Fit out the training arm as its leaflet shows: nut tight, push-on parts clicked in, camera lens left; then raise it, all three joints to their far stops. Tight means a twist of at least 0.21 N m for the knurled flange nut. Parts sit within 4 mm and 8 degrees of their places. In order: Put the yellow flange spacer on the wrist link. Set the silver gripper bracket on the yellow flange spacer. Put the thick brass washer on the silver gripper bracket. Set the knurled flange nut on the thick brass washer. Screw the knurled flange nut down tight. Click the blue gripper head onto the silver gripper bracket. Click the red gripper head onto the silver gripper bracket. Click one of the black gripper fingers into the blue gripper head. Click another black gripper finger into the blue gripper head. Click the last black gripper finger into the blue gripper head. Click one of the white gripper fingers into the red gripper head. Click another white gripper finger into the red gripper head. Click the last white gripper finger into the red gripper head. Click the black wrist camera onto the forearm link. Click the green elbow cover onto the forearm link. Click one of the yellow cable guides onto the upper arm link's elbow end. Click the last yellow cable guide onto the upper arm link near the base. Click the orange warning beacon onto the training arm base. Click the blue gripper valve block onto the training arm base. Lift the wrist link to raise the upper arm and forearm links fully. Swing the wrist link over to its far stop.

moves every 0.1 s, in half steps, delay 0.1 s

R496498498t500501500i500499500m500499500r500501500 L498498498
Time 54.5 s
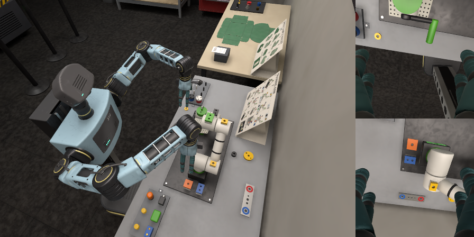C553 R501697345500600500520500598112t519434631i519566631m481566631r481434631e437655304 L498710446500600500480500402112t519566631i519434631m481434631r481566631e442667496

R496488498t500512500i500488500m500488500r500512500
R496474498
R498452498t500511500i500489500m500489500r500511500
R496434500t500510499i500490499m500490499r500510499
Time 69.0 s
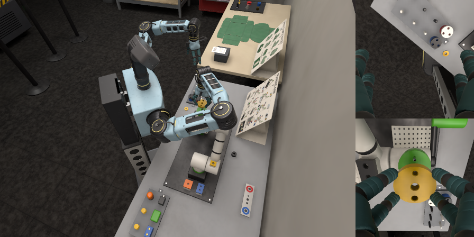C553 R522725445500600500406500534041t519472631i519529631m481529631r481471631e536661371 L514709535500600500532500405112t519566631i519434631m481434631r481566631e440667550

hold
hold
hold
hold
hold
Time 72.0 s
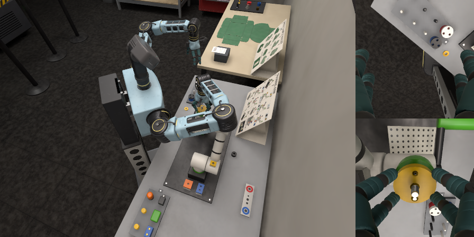C553 R523737445500600500406500534042t518471631i519529631m481529631r481471631e538666372 L513710535500600500532500405112t519566631i519434631m481434631r481566631e440667550

R498512496
hold
R498504498
hold
hold
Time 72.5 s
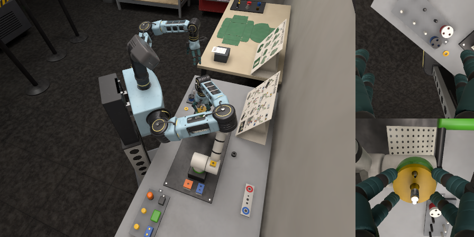C553 R522738445500600500406500534042t518471631i519529631m481529631r481471631e538667372 L513709535500600500532500405112t519566631i519434631m481434631r481566631e440667550

R500502498t500505499i500492498m500492498r500508498
Rt500501500i500501500m500501500r500501500
Rt500498500i500502500m500502500r500498500
Rt500496500i500504500m500504500r500496500
Rt500492500i500507500m500507500r500492500
Rt500492500i500507500m500507500
R498498496t500496500i500505500m500505500r500496500
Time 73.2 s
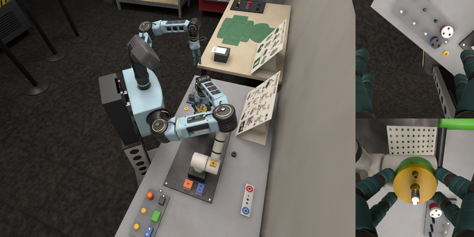C553 R523739445500600500406500534053t518465631i519534631m481534631r481465631e538667372 L514710535500600500532500405112t519566631i519434631m481434631r481566631e440667550

Ri500502500m500502500
R498490498
R498476498
R500462498
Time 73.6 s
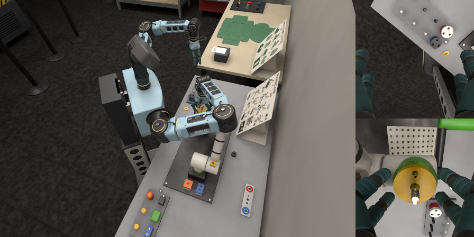C553 R523738445500600500406501533058t518463631i519537631m481537631r481463631e538667372 L514709535500600500532500405112t519566631i519434631m481434631r481566631e440667550

R504454496
R523450491
R551452485
R581458477
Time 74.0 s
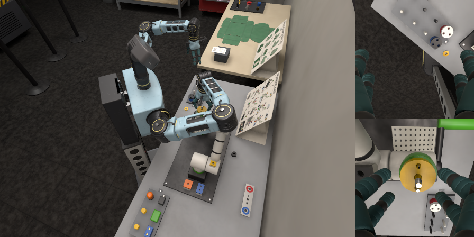C553 R525730445500600500406501533058t518463631i519537631m481537631r481463631e537664370 L513710535500600500532500405112t519566631i519434631m481434631r481566631e440667550

R606466466
R619476455
R625486447
R624496439500502498500
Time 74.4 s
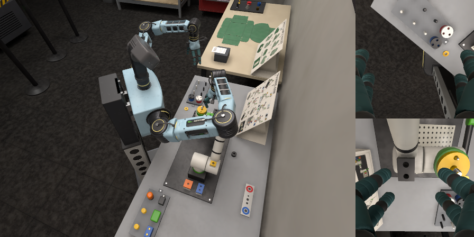C553 R542725439500600500406500533058t518463631i519537631m481537631r481463631e537665364 L514710535500600500532500405112t519566631i519434631m481434631r481566631e440667550

R620504431
R613512420e494516458
R607518412e494516460
R600526405
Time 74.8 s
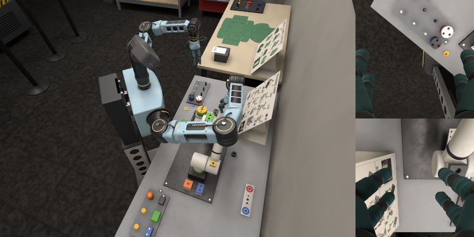C553 R560725430500600500406499534058t518463631i519537631m481537631r481463631e536668356 L514710535500600500532500405112t519566631i519434631m481434631r481566631e439667550

R588534399
R576542392
R565548385
R553552381
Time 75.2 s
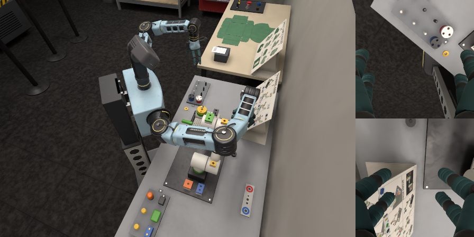C553 R577731411500600501406500534058t518463631i519537631m481537631r481463631e535672348 L514709535500600500532500405112t519566631i519434631m481434631r481566631e439667550

R539556378
R527558377
R517560377
R509564376e465526442
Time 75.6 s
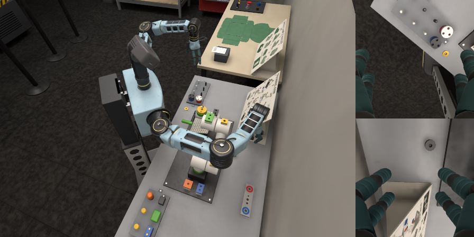C553 R584741391500600501406500534058t518463631i519537631m481537631r481463631e531677338 L514709535500600500532500405112t519566631i519434631m481434631r481566631e439667550

R503566376e461524444
R497566378500502500500e461524448
R491566379e457522449
R487566379
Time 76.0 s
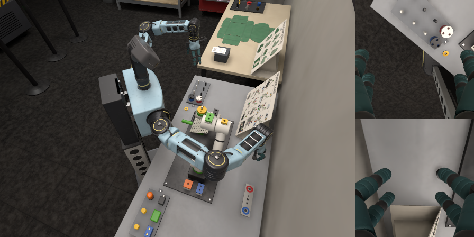C553 R585752370500600501406500535058t518463631i519537631m481537631r481463631e524681327 L514709534500600500532500405112t519566631i519434631m481434631r481566631e440667550

R483566379
R481566379
R479566381
R481566381
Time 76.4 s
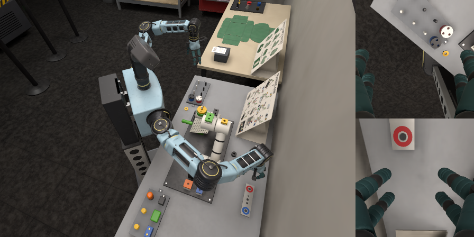C553 R582764350500600501406500535058t518463631i519537631m481537631r481463631e517685320 L514709534500600500532500405112t519566631i519434631m481434631r481566631e440667550

R481566381
R482562387
R486556397
R490542423
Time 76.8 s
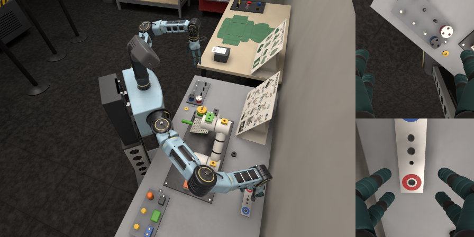C553 R579775331500600501406499535058t518463631i519537631m481537631r481463631e511688316 L514709534500600500532500405112t519566631i519434631m481434631r481566631e440667550

R495524454
hold
hold
hold
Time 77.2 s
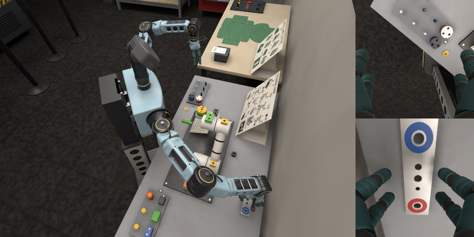C553 R579779323500600501406500535058t518463631i519537631m481537631r481463631e511689315 L514709534500600500532500405112t519566631i519434631m481434631r481566631e440667550

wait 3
R498498504
hold
R498496504
hold
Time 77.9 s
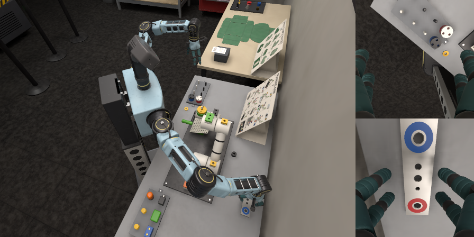C553 R579779323500600501406500535058t518463631i519537631m481537631r481463631e510689315 L514709534500600500532500405112t519566631i519434631m481434631r481566631e440667550

hold
hold
R494518504500502500500
R490536505498502500500
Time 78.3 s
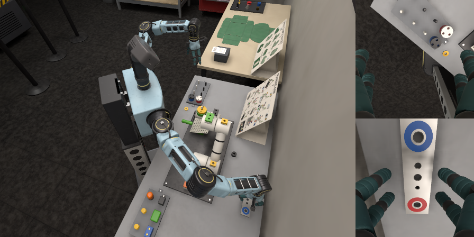C553 R579779323500600501406500535058t518463631i519537631m481537631r481463631e510689315 L514709534500600500532500405112t519566631i519434631m481434631r481566631e440667550

R490542503
R494534502
R496520502
hold
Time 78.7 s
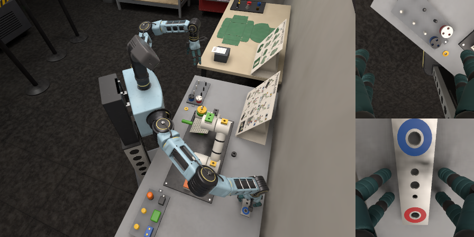C553 R578785324500600500407500536058t518463631i519537631m481537631r481463631e512691316 L514709534500600500532500405112t519566631i519434631m481434631r481566631e440667550

hold
R498498500t500506500i500494500m500494500r500506500
Rt500512500i500488500m500488500r500512500
Rt500512500i500488500m500488500r500512500
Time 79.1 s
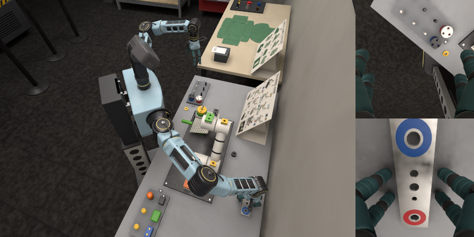C553 R578786324500600500407500536054t518465631i519535631m481535631r481465631e512691317 L514709534500600500532500405112t519566631i519434631m481434631r481566631e440667550

Rt500511500i500488500m500488500r500512500
Rt500503499i500495499m500495499r500505499
Rt500508498i500487497m500487497r500512497
Rt500512496i500480494m500481494r500519494
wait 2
R498484500
R500468504
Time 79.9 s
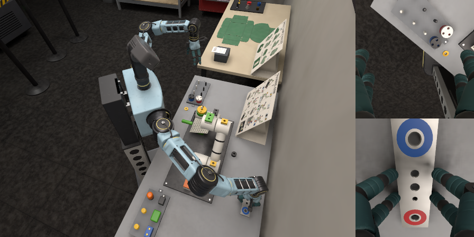C553 R578786324500600500407500536041t518472631i519529631m481529631r481472631e512691317 L514709534500600500532500405112t519566631i519434631m481434631r481566631e440667550

R501450520500490500500
R504438542500478500500
R506422574500458500500
R508410601500440500500
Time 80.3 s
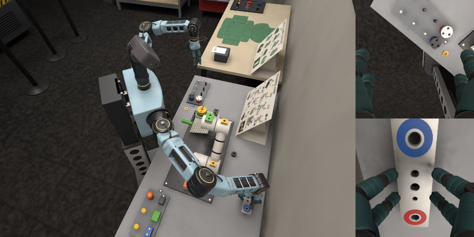C553 R578780327500600500405500531041t518472631i519529631m481529631r481472631e510690315 L514709534499600500532500405112t519566631i519434631m481434631r481566631e440667550

R509402619500426500500e519476513 Le502502500
R509402627500420500500
R507406627500416502500
R503410624500414502500
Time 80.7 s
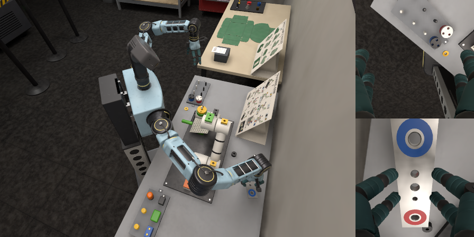C553 R580765344501600500400501494041t518472631i519529631m481529631r481472631e512686316 L514709534499600500532500405112t519566631i519434631m481434631r481566631e440667550

R501414622502414502500
R499418620502414500500
R497422618502416500500
R495424616500416500500e545466553
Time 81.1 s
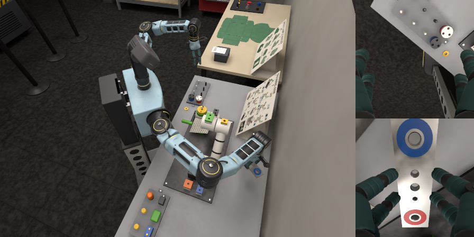C553 R581750365500600500415500447041t518472631i519529631m481529631r481472631e519682322 L514709534499600500532500405112t519566631i519434631m481434631r481566631e440668550

R491426616500416500500
R488426613500416500500
R484428613502416500500
R482430613502416500500
